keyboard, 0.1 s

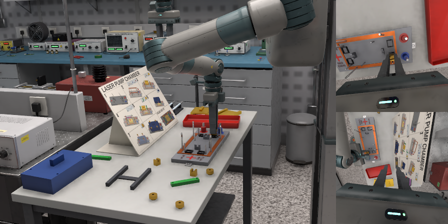R -24 278 1740, 0 100 0, -83 0 56, 32. L 154 586 1620, -1 100 0, 36 0 93, 15. Base. Camera 633, -2 29 96, 100 5 0

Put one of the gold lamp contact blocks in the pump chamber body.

L> f2 x7
